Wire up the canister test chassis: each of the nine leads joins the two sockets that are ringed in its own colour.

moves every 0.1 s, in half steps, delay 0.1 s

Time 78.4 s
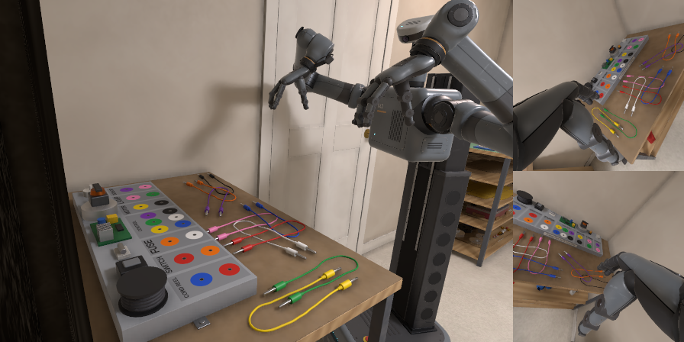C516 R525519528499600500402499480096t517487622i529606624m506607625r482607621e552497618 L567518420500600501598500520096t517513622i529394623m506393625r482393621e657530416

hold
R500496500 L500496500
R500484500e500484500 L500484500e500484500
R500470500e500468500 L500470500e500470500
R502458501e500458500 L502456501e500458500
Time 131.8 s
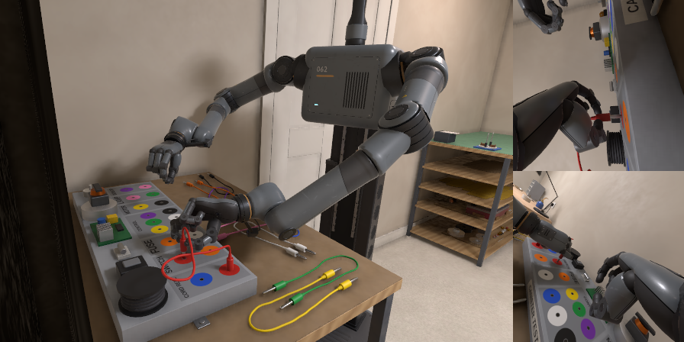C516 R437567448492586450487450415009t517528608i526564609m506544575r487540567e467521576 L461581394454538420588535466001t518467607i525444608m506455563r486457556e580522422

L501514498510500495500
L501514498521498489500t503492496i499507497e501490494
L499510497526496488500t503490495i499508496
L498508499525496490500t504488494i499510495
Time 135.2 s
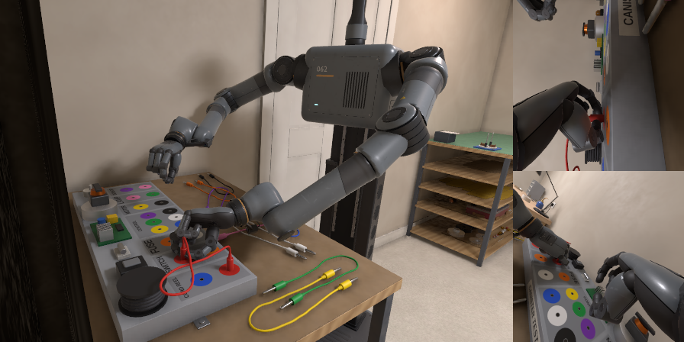C516 R437567448492586450487450415009t517528608i526564609m506544575r487540567e467521576 L462589394461557428592531475000t514466607i525444609m506456566r487458558e579524424

L498488499t504506501i501491500m500500507r500501507e500488493
L499482497t502505501m500499506r500500506
L499480497t500502500i500498500m500498505r500501504
L501480498m500498504r500500501
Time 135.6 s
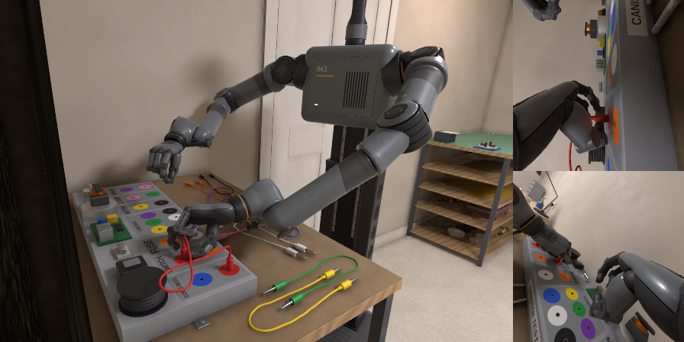C516 R437568448492586450487450415009t517528608i526564609m506544575r487540567e467521576 L462586394461557428592531475009t518472608i526435609m506457574r487460567e580522422

L500486500t499499500i500501500
L500492500
Lm500500499
L500500500m500501498
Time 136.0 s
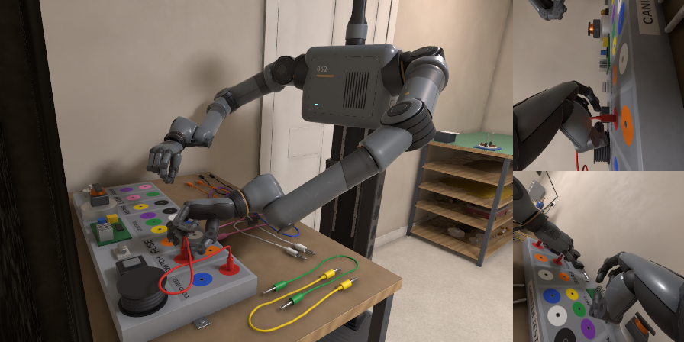C516 R437567448492586450487450415009t517528608i526564609m506544575r487540567e467521576 L462584394461557428592531475009t517471608i526436609m506455577r487460567e581521421

hold
hold
R475502518500494500500 L506484513
R446504537501488498500 L513468529502500501500
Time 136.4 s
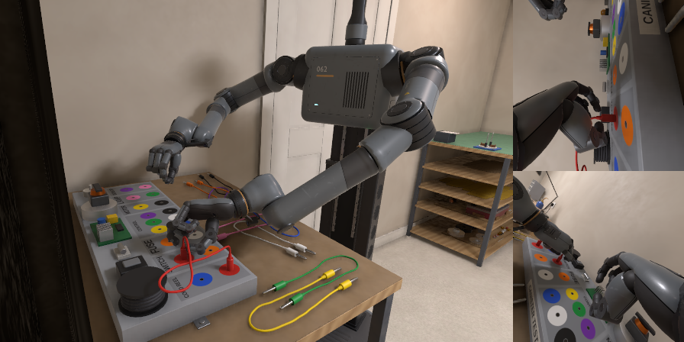C516 R437568448493586450488450415009t517528608i526564609m506544575r487540567e467521576 L462584394461557428592531475008t517471608i526436609m506456575r487460567e581520421

R425500550500488500500e451366477 L519460542506496501500
R416498556500490500500e469398474 L523460550512492503500e524474477
R417498559500488500500e482438472 L528464557521488504500e524478480
R418500560500484500500 L531472564528484503500e523488486
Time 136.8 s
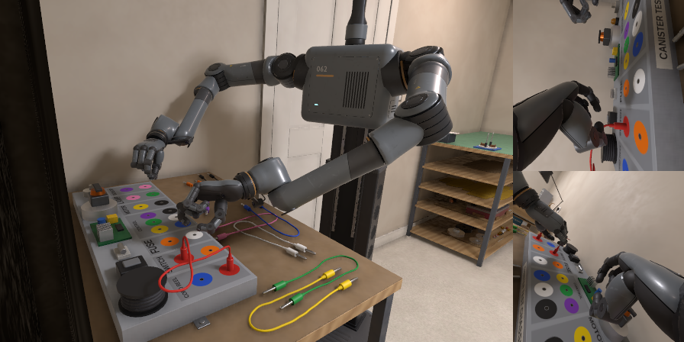C516 R420567459497586450495449414009t517528608i526564609m506544575r487540567e458498573 L466575404463562431592534481008t517471608i526436609m506456575r487460567e586516416

R419504558501484498500 L532480569531482503500e520498491
R420504557501484498500 L533486572531482503500e517506496
R425504553500488500500 L534490570531482503500e516514501
R436502543500492500500 L532492569531482503500e514518504
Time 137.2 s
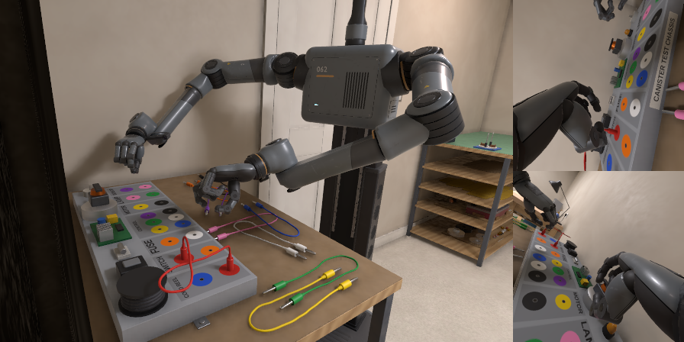C516 R403567472503586450505450414009t517528608i526564609m506544575r487540567e456495567 L474572419469576442592538501008t517471608i526436609m506456575r487460567e590515414

R460500527502494501500 L534496570531482503500e510520506
R485498509 L535496573531480503500e509524508
R499500502500500500500 L535496573531480503500e507528511
L533494572531482503500e509528512
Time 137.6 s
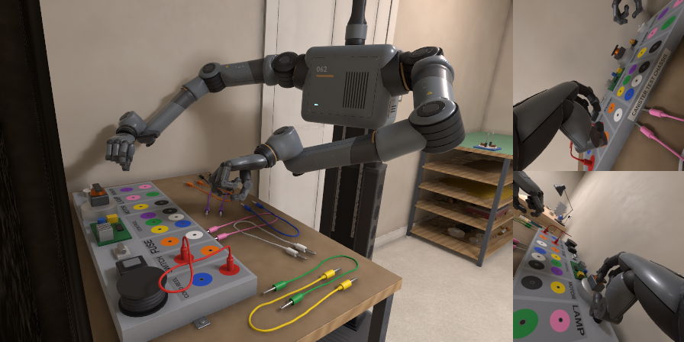C516 R396568477505587450508450414009t517528608i526564609m506544575r487540567e455498562 L482571435475587458590537523008t517471608i526436609m506456575r487460567e593520415

L534496570531482503500e508530514
L533496572531482503500e507534519
L533496572531482503500e506536520
L533496572532482501500e507536523
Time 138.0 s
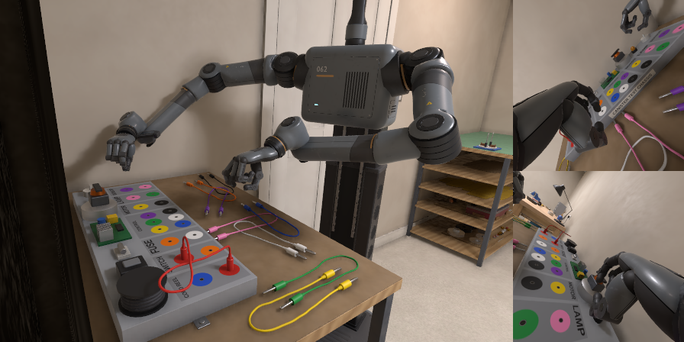C516 R396567477505587450508450414009t517528608i526564609m506544575r487540567e455499562 L489571451477594476585531542008t517471608i526436609m506456575r487460567e595526418

L535496573532482501500e505538526
L535498573532482501500e505540529
L534504570531482503500e508542533
L532510569531482503500e511542535
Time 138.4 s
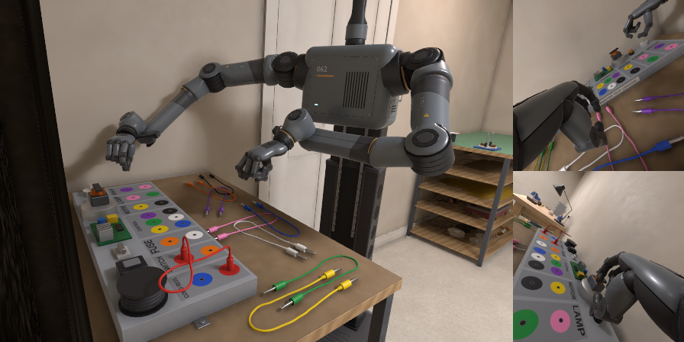C516 R397568477505587450508450414009t517528608i526564609m506544575r487540567e455499562 L497570467478598497578519560008t517471608i526436609m506456575r487460567e596534424

L532524567532482501500e516544538
L529540560532482501500e523544540
L525556551532482501500e531540538
L520566540531482500500e536536536
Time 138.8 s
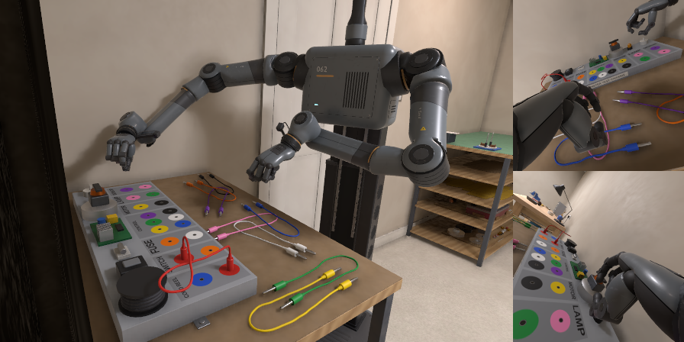C516 R396568477505587450508450414009t517528608i526564609m506544575r487540567e455499562 L504577482476596517569504573008t517471608i526436609m506456575r487460567e600544432

L515568528528484501500e535528531
L512564522525488501500e532522524
L509546512516492501500
L506524506
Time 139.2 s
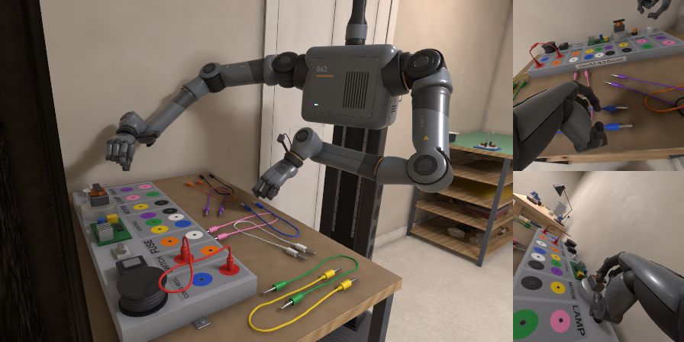C516 R397568477505587450508450414009t517528608i526564609m506544575r487540567e455499562 L507590488474591533561489579008t517471608i526436609m506456575r487460567e607550438

hold
L500502500
hold
hold
L496512507
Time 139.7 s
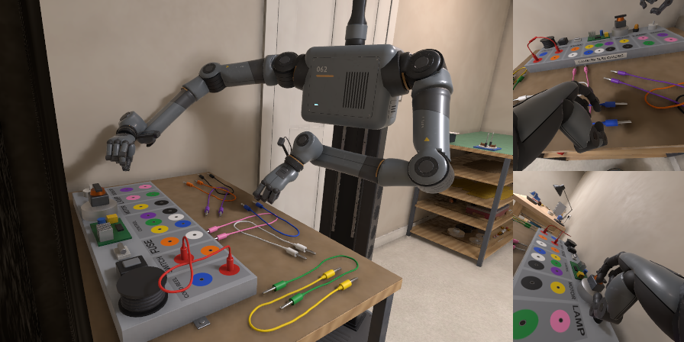C516 R396568477505587450508450414009t517528608i526564609m506544575r487540567e455498562 L507592488473590533560488579008t517471608i526436609m506456575r487460567e609551439

L490528513
L489532514498502499500
L493530512
L497526505
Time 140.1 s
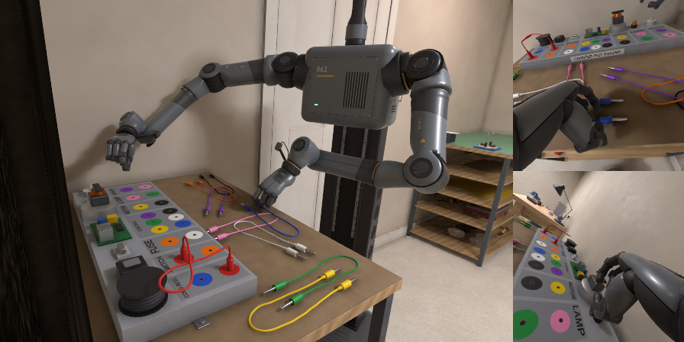C516 R396568477505587450508450414009t517528608i526564609m506544575r487540567e455498562 L505597491474591533561489579008t517471608i526436609m506456575r487460567e607552442

L499522502e497500501
L500518500
L500514500
L500508500
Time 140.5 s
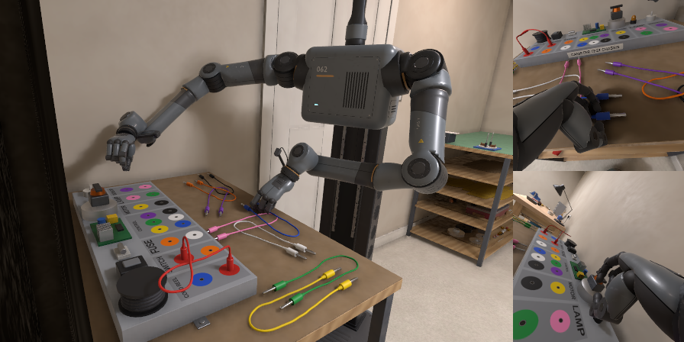C516 R397567477504587450508450414009t517528608i526564609m506544575r487540567e455498562 L505602491474591533561489579008t517471608i526436609m506456575r487460567e607553443

L502506501
hold
hold
Lt500501500
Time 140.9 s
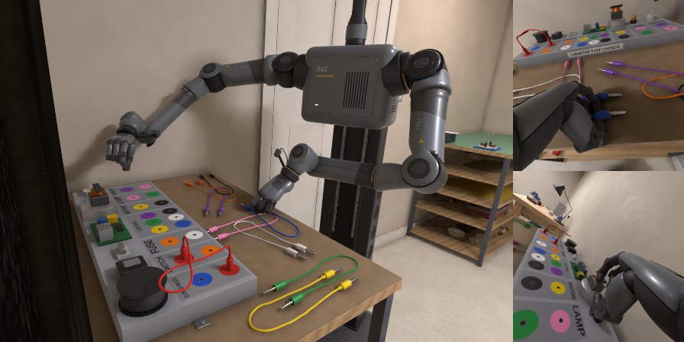C516 R397567477504587450508450414009t517528608i526564609m506544575r487540567e455498562 L505602491474591532561489579008t517471608i526436609m506456575r487460567e607553443

Lt500496500i499505500
hold
hold
Li500505500
Li500501500
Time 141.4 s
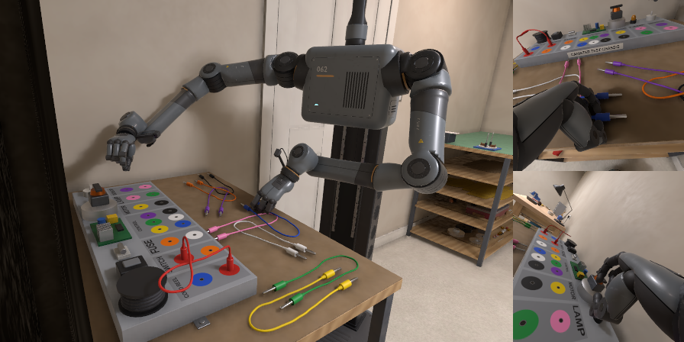C516 R397567477505587450508450414009t517528608i526564609m506544575r487540567e455499562 L505602491474591532561489579003t517468607i525440609m506456575r487460567e607553443

Lt500500499i500503499
Lt501492496i499509495m500500497r500500498
Lt502485493i499515491r500500497
Lt503483492i499516490m500500497
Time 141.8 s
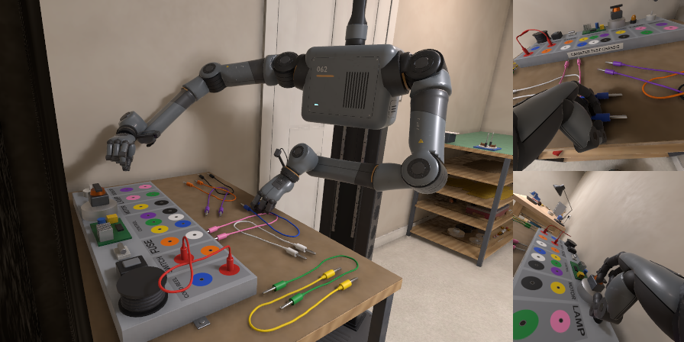C516 R397567477505587450508450414009t517528608i526564609m506544575r487540567e455499562 L505602491474591532561489579002t517468607i525442609m506456575r487460567e607553443

Lt503483492i499515491m500500497r500500497
Lm500500497r500500497
L502504501t504483492i499515491m500500497
L502500501i499516490m500500497r500500497
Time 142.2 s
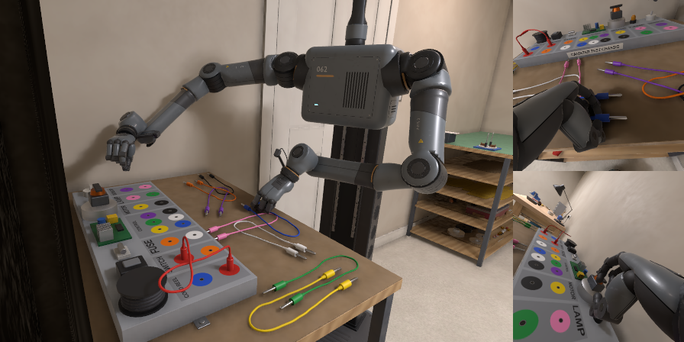C516 R397567477505587450508450414009t517528608i526564609m506544575r487540567e455498562 L505602491474591532561489579000t516466607i525444608m506456570r487459563e607553443

L502490501
L502476501t504482491m500500497r500500497
L500464500t504486494i499513493m500500497r500499497
L500464500t503490496i499509495m500500497
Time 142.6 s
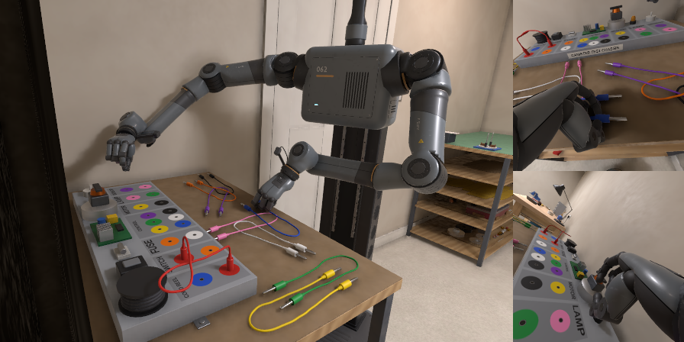C516 R396568477505587450508450414009t517528608i526564609m506544575r487540567e455499562 L505601491474591533561489579000t515466607i525445608m506456568r487459560e607553443

L500470500t503492497i499508496m500500497r500499497e495492490
L500480500m500499498r500499498e496492491
Le498498496
L500498500
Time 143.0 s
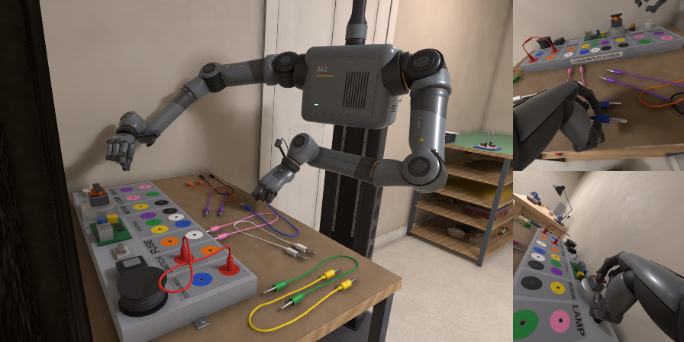C516 R396567477504587450508450414009t517528608i526564609m506544575r487540567e455498562 L505594491474591533561489579000t515466607i525445609m506456564r487458557e606552441

hold
hold
L492476490489506503500
L481452481477512502500
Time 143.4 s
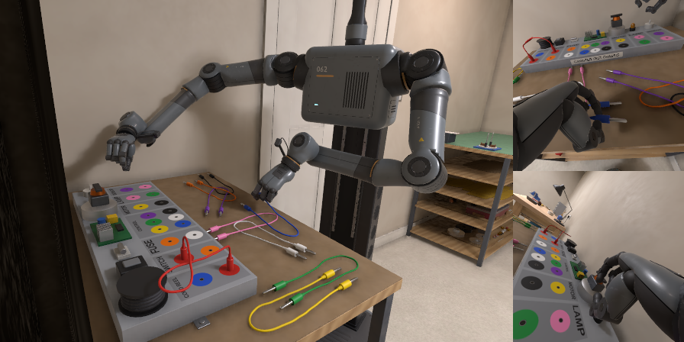C516 R397567477505587450508450414009t517528608i526564609m506544575r487540567e455498562 L505593491474591532561489579000t515467608i525445609m506455563r486457556e606552441

L475442475470514503500
L475444475467516501500e456472475
L475444473466516502500e456466473
L475446473467516503500e460466473
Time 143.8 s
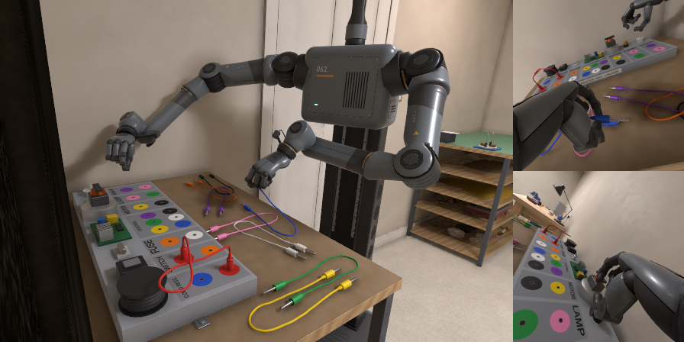C516 R396567477505587450508450414009t517528608i526564609m506544575r487540567e455498562 L500581485475596514570508571000t515467608i525445609m506455563r486457556e598548437

L471450471467516503500e462466474
L469456469466516502500
L465460465466516502500
L465464462467516503500
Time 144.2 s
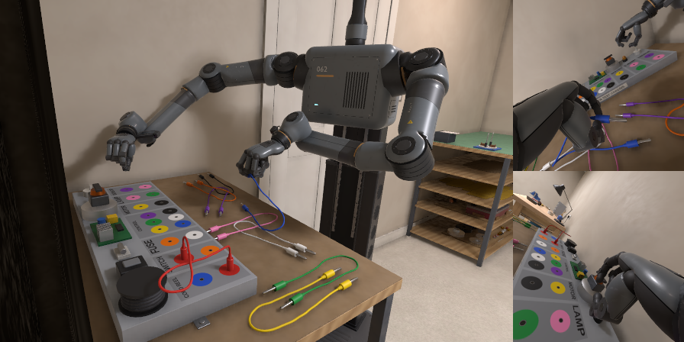C516 R397568477505587450508450414009t517528608i526564609m506544575r487540567e455498562 L493571478472596493577526558000t515467608i525445609m506455563r486457556e590540432

L461468460466516505500
L461476460466516505500e475456475
L461482457467516503500
L457486455466516502500
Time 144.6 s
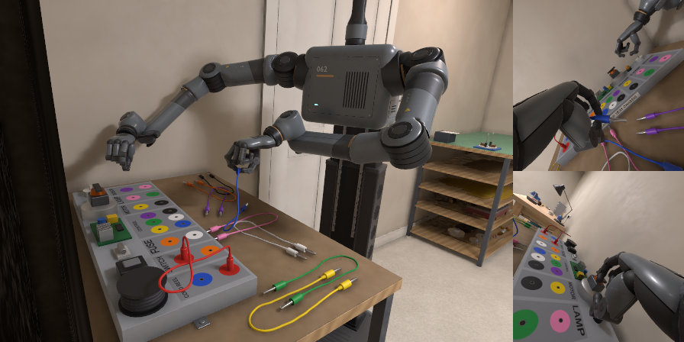C516 R396567477504587450508450414009t517528608i526564609m506544575r487540567e455498562 L484565469467591473582541540000t515467608i525445609m506455563r486457556e584532427

L456488457466518505500
L458492458466518505500t503490496i499509495
L459494456467516503500e483462485
L459494456467516503500t504488495i499510494
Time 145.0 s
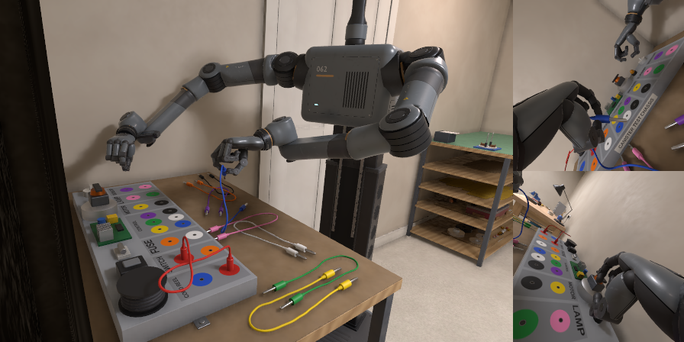C516 R396568477505587450508450414009t517528608i526564609m506544575r487540567e455498562 L476562460461582458584550520000t515466608i525445609m506455563r486457556e581524423

L457494455466516505500t503490496i499509495
L458496458466516505500
L458500458467518503500t503491496i499508495e484472495
L459502456467518503500e483472497
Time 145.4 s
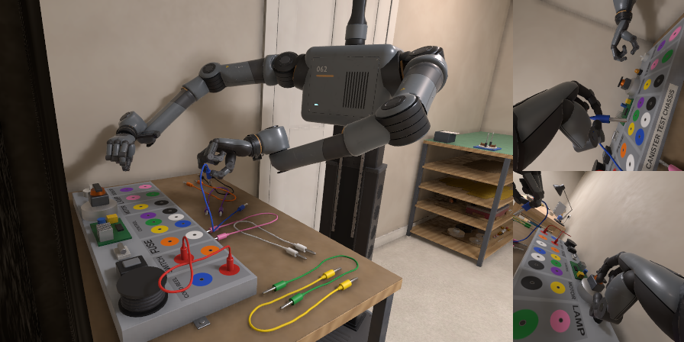C516 R396568477505587450508450414009t517528608i526564609m506544575r487540567e455498562 L465561449452566442583555494000t515466608i525444609m506455563r486457556e577518421

L459508456466516505500t503489495i499510494e485482502
L461514457466516505500t503491496i499508495e481490507
L464524464469516504500t503489495i499510494e481496512
L467534466469516504500t504488494i499511493e478502517
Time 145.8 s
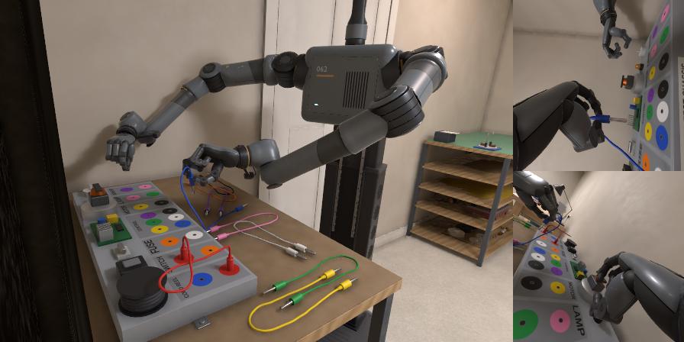C516 R396568477504587450508450414009t517528608i526564609m506544575r487540567e455498562 L456562440442549434579554471000t515466608i525444609m506455563r486457556e573513422

L475542473476514504500t503491496i499508495
L483544482485510502500t504490495i499510494
L493530493493504500500t503490496i499509495
L499514497497502501500t503491496i499508495
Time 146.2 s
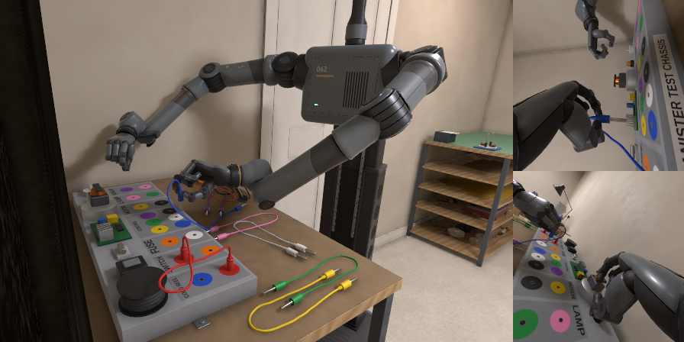C516 R396568477505587450508450414009t517528608i526564609m506544575r487540567e455498562 L450570434436537433574550456000t515466607i525445609m506455563r486457556e569516426

hold
hold
hold
hold
L502514501
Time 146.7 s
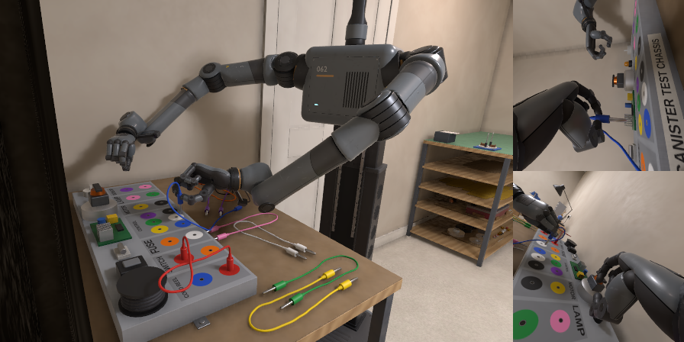C516 R396567477505587450508450414009t517528608i526564609m506544575r487540567e455498562 L450571434435536433574550455000t515466607i525444609m506455563r486457556e569517427

L503526502
L505530503
L505524503
L503518502
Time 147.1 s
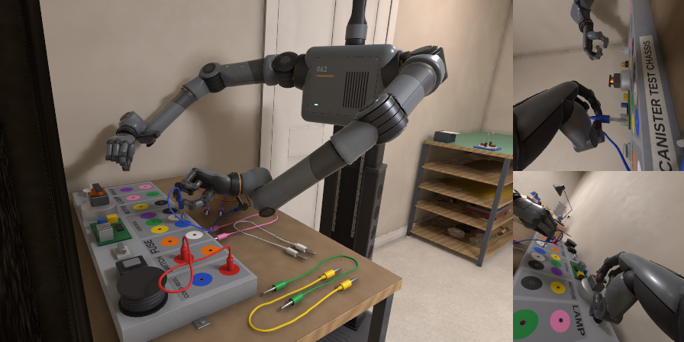C516 R396568477505587450508450414009t517528608i526564609m506544575r487540567e455498562 L451576435435536433574550455000t515466607i525444609m506455563r486457556e569519429

L502510501
L500508500
L500510500
L500512500
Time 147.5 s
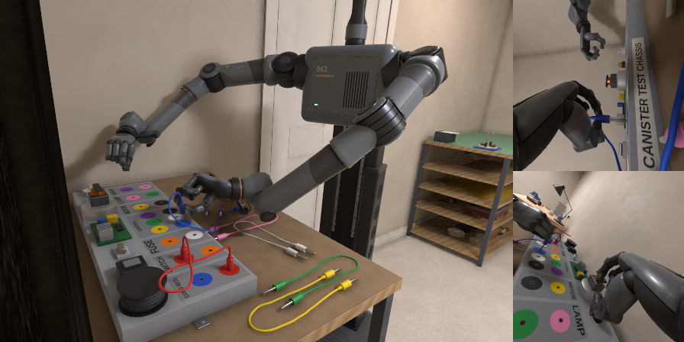C516 R396568477505587450508450414009t517528608i526564609m506544575r487540567e455498562 L451579435435536433574550455000t515466607i525444609m506455563r486457556e568521430

L502510501
L502506501
hold
hold
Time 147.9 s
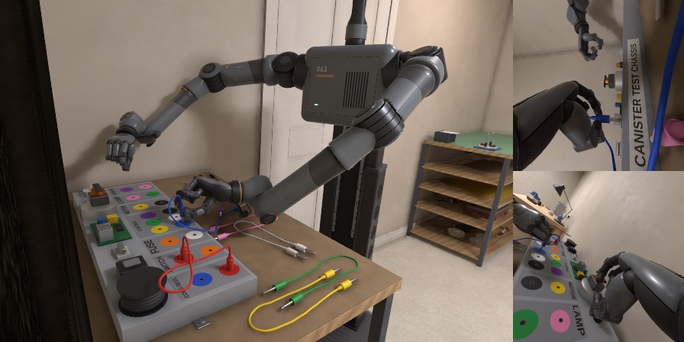C516 R396568477505587450508450414009t517528608i526564609m506544575r487540567e455498562 L451581435435536433574550455000t515466607i525444609m506455563r486457556e568522431

hold
L502502501
L503504502498500499500
L503510502
L502514501501500498500
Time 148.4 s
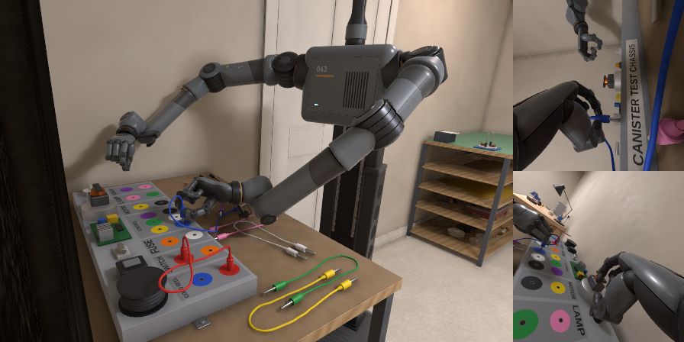C516 R396567477505587450508450414009t517528608i526564609m506544575r487540567e455498562 L451581435435536433574549455000t515466607i525444609m506455563r486457556e568522432

L500516500510500492500i499509495
L498514499518498485500t504489495i499511494e501488491
L499510497525498482500t505487494i499512493
L499510497524500484500t505485493i499514492
